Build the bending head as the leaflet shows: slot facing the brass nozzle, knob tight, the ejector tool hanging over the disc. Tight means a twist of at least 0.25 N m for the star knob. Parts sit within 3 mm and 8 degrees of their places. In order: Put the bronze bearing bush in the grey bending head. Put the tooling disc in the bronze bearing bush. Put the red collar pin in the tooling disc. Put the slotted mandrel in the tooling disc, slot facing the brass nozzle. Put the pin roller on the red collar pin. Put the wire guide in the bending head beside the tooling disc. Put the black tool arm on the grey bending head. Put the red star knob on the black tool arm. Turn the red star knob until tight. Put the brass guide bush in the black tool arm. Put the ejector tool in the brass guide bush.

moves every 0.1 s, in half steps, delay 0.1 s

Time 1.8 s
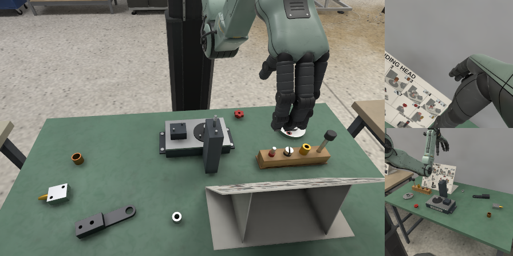C547 R541562325500600500515500401115t519487648i527625649m505626650r484626645e523574403

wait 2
Ri501500500m501500500r500488501
Ri502500500m502500500r500451492
Ri503500500m502500500r502430465
Rm502500500r503441438
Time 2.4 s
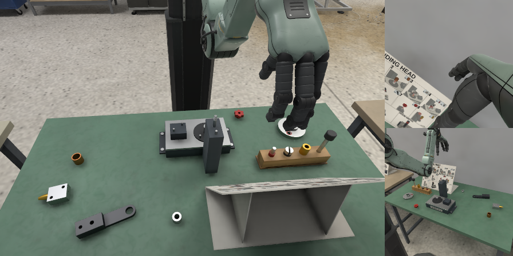C547 R541562325500600500515500401115t519487648i529625649m507626650r483591643e523574403

Rr504473445
hold
Rr500500491
Rt500501500m500499500
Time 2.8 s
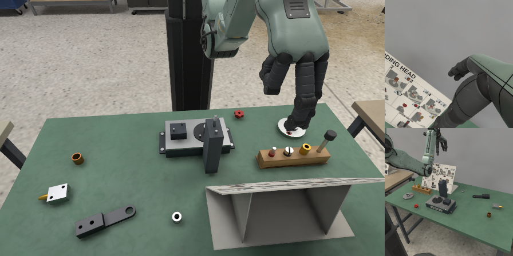C547 R541562325500600500515500401115t519487647i530625649m508626650r487548581e523574403

R490506504500504498500
R472518509500508494500t500503501i500498501m500497500
R447532516500514488500t500502501
R427544521501522484500t500503501m500499500
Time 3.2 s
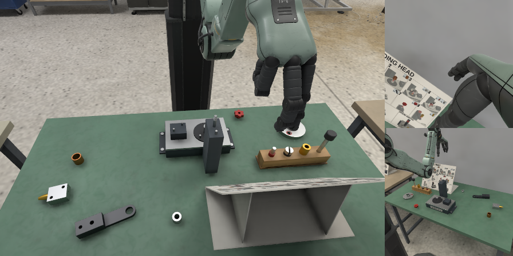C547 R537565326503600500511500401115t520489648i530624650m508624650r487548580e521576404

R415554525501526482500t500503500i500496500m500497500
R411558529501528482500t500505501i500498500m500498500
R409558529501528480500t500515503i500494502m500492501r500500498
R409558529499528480500t500502500i500499500m500498500r499500500
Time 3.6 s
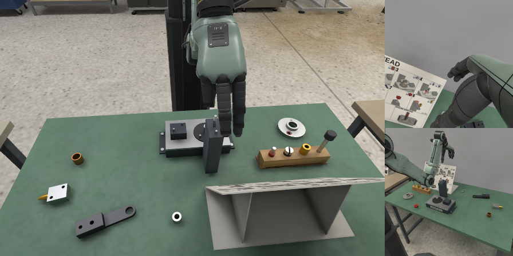C547 R519576332517599498491500400108t520494649i530620650m508621650r487548580e510587415

R409558529497528482500t500500499i500497500m500496500r500500501
R409560531497528482500t500496498i500500498
R411560531495528482500t500501499i501500498m500496500
R411560531493528482500t500505501i500501499
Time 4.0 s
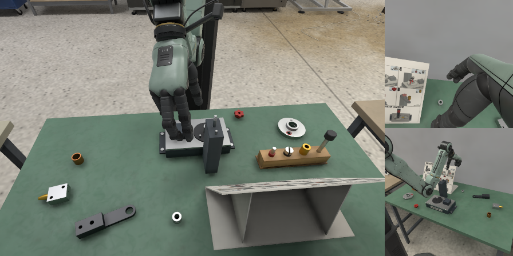C547 R499589338531595491470500405100t520497649i530616652m508616650r487548580e500597430

R411560531493528484500t500518501i500497501m500491500r500500497
R411560531493528484500t500501500i500500499m500499500r500500499
R413560531491528484500t500499499i500496499m500498500r500500501
R413560531491528486500t499496499i500495499m500498500r500500502
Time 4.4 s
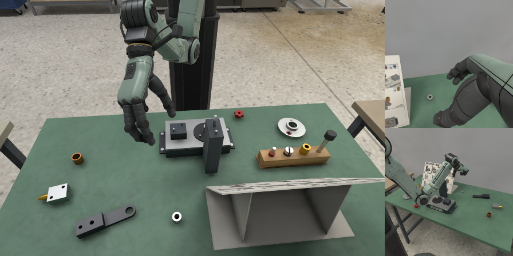C547 R479602344540589478451501413087t520506650i530614651m508611650r487548578e495604446

R413560531492530492500t500502500i500496500m500495500r500500501
R415560531496530498500t500503500i500496500
R417558531500528500500t500503500i500496500m500496500
R415558529502528502500t500503500i500496500m500497500
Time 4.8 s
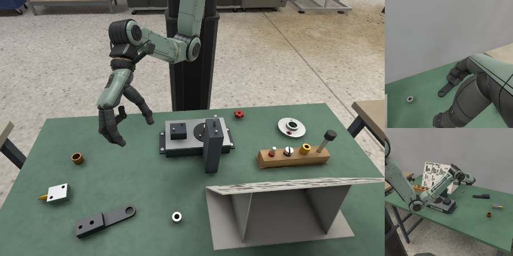C547 R460615350540585465433500426083t520506649i530608650m508607650r487548580e496608459

R415558527500528502500t500503500i500496500m500495500
R417558529500528502500t500503500i500496500
R415558529502530502500t500503500i500496500m500495500
R415556529502530502500t500503500i500496500
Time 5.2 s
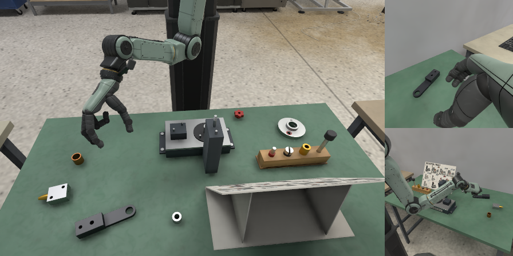C547 R441628356532585457419501442074t520509649i530603650m508602650r487548580e497609464

R415558529500528502500t500503500i500496500m500496500
R415558527500528502500t500503500i500496500
R415558527502530504500t500503500i501495500m500496500
R417558527502530504500t500503500i501495500
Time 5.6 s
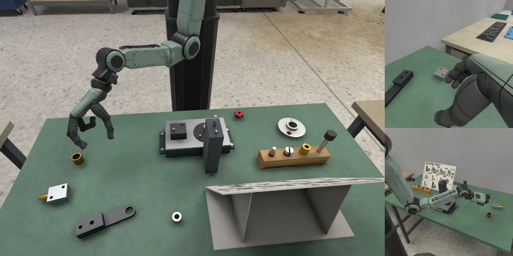C547 R421641362522585452408501460066t520513649i530598650m508597650r487548580e495609466

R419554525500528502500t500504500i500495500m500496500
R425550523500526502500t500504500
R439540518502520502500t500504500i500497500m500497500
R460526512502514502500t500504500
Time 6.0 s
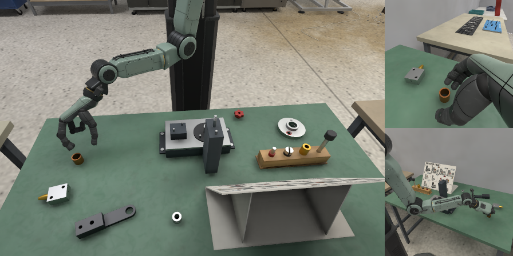C547 R404653368512585448402501479057t520517649i531593650m508593650r487548580e491608464

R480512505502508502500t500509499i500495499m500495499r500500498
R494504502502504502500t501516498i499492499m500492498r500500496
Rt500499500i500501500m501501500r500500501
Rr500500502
